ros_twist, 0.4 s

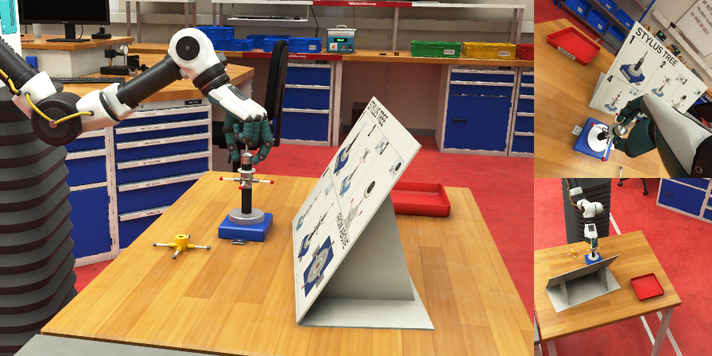R 600 -257 155, -1 0 -100, 95 -30 0, 25, tips 14 27 124, 24 67 125, 6 67 125, -10 40 61, -22 40 56. Base. Camera 619 -1398 437, 2 96 -28, 100 -1 2

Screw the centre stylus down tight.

twist: {linear: {x: -0.003, y: -0.005, z: 0.000}, angular: {x: -0.01, y: 0.00, z: 2.08}}
gripper: {position: 0.025}
thumb: {thumb_x: 0.000, thumb_y: 0.000, thumb_z: 0.000}
index: {index_x: 0.000, index_y: 0.000, index_z: 0.000}
middle: {middle_x: 0.000, middle_y: 0.000, middle_z: 0.000}
ring: {ring_x: 0.000, ring_y: 0.000, ring_z: 0.000}
little: {little_x: 0.001, little_y: -0.002, little_z: 0.003}
cmd_vel: {linear: {x: 0.000, y: 0.000}, angular: {z: 0.000}}
